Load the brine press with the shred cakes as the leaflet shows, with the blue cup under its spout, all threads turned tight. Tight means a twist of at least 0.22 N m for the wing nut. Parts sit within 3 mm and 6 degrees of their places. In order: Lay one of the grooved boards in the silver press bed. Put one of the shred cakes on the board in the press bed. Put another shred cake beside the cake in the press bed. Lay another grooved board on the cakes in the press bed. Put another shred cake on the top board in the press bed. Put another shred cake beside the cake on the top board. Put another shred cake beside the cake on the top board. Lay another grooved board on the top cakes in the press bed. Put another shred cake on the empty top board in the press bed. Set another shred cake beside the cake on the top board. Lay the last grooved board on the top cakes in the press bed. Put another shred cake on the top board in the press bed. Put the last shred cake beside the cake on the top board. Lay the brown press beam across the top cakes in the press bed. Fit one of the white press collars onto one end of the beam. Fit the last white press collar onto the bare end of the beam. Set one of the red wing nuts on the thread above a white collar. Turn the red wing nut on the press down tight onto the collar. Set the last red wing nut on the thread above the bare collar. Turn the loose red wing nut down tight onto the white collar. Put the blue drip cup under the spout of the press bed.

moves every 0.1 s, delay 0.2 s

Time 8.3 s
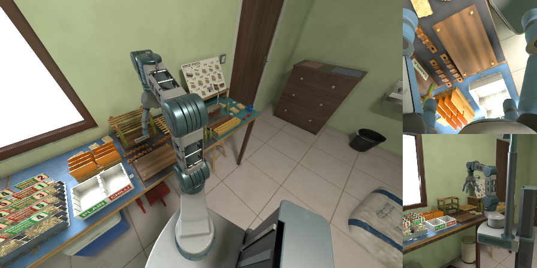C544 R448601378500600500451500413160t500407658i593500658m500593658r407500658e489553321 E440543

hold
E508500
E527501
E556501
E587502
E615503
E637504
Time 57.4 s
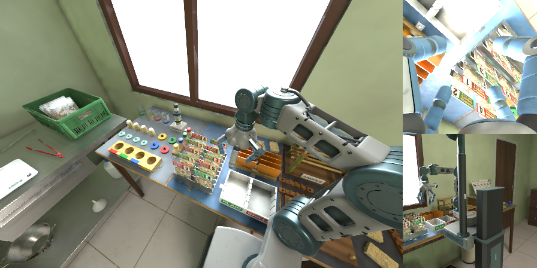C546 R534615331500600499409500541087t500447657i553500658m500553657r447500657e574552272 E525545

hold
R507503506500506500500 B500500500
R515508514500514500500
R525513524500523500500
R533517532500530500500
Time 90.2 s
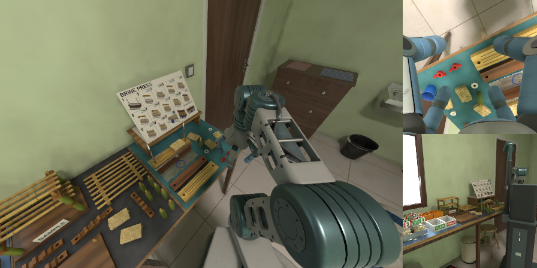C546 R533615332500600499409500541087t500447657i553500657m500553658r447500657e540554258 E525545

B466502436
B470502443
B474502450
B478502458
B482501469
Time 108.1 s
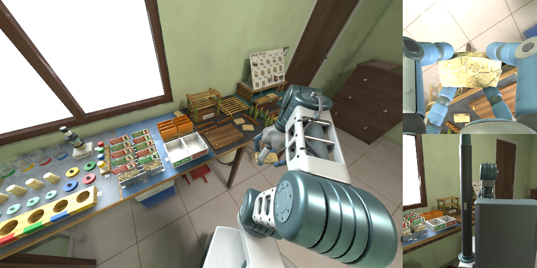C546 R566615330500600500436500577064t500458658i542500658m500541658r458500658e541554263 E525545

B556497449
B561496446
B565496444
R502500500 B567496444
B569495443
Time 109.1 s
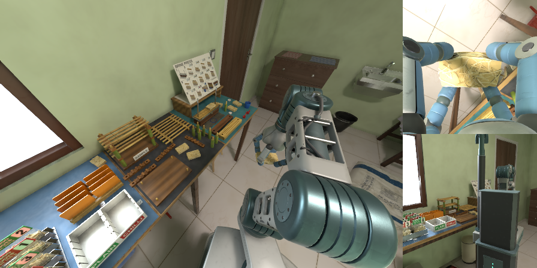C546 R567615330500600499436501577064t500458658i542500658m500541658r458500658e541554263 E525545

B562496453
R499499499 B558496455
B554497460
B548497465
B542498469
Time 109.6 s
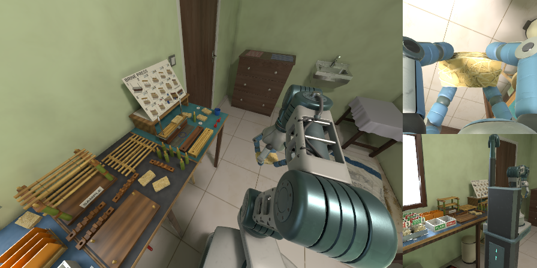C546 R566615330500600499436501577064t500458658i542500658m500541658r458500658e539554260 E525545

B536498473
B529498479
B522499485
R499500499 B514499493
B506499497
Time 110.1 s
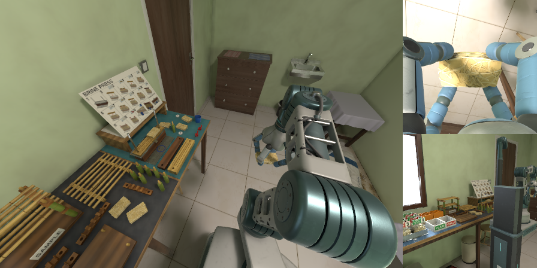C546 R566615330500600499436500577064t500458658i542500658m500541658r458500658e540554262 E525545

B504499502
B509499510
B518499522
R500500502 B526500536
B534501550
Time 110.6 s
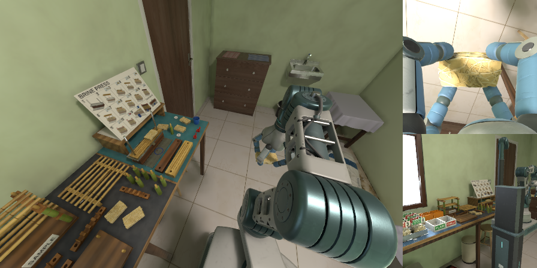C546 R566615330500600500436500577064t500458658i542500658m500541658r458500658e541554263 E525545

B541502561
R499500501 B547503568
B552504575
B557505579
R500500501500499500500 B560505581
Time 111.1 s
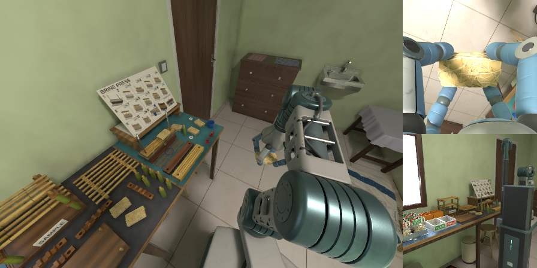C546 R566615330500600500436500577064t500458658i542500658m500541658r458500658e540554260 E525545

R500500501 B562506582
B563506582
B563506580
B561506576
B558506572
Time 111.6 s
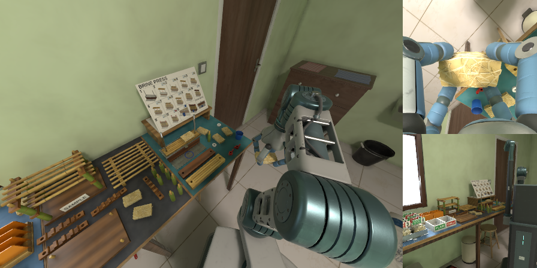C546 R566615330500600500436500577064t500458658i542500658m500541658r458500658e541554263 E525545

B554505565
B549505557
B543504550
R500500499 B536503540
B528503530
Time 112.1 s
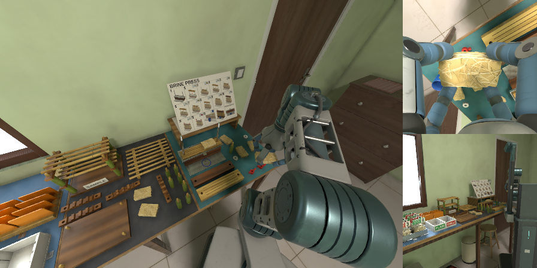C546 R566615330500600499436501577064t500458658i542500658m500541658r458500658e541554261 E525545

B520502522
B511502512
R501500499500501500500
hold
hold
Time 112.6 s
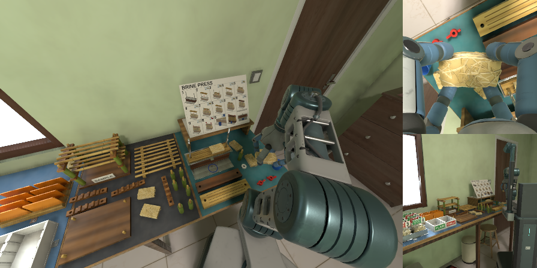C546 R566615330500600499436501577064t500458658i542500658m500541658r458500658e541554263 E525545

hold
hold
hold
hold
hold
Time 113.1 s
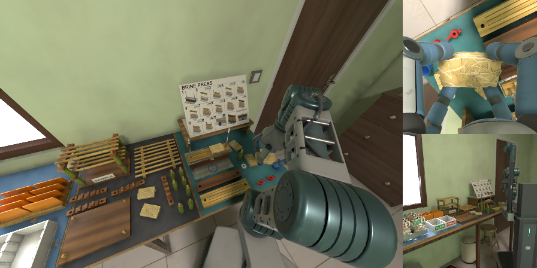C546 R566615330500600499436501577064t500458658i542500658m500541658r458500658e541554263 E525545

hold
B500500500
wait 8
R498500501
R489499504500497500500
R477500509500493500500
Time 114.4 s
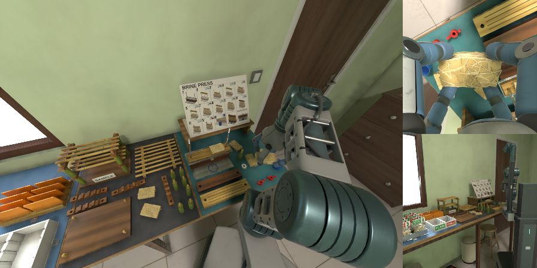C546 R566615330500600499437501577064t500458658i542500658m500541658r458500658e541554263 E525545

R461501516500489500500
R449501521500486500500
R443501524500484500500
R442501524500484501500
R443502524501484501500
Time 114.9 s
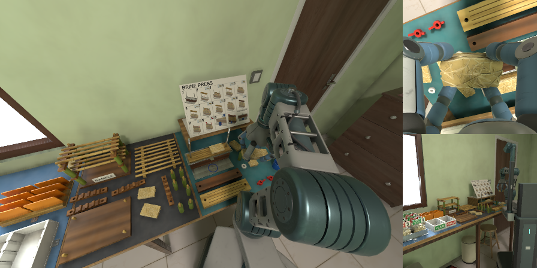C546 R547616337501600499424501565064t500458658i542500658m500541658r458500658e539553267 E525545

R447502522501485501500
R458501517501488501500
R472500512500492501500
R487500506
R497500502501499500500
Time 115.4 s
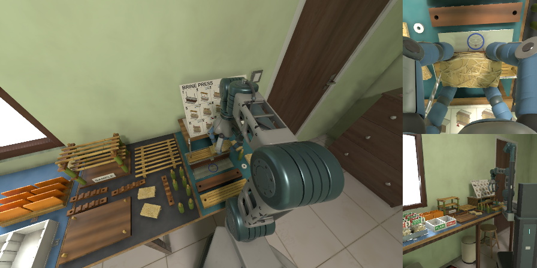C546 R521616348500600499410501543064t500458658i542500658m500541658r458500658e534552279 E525545

hold
hold
hold
hold
hold
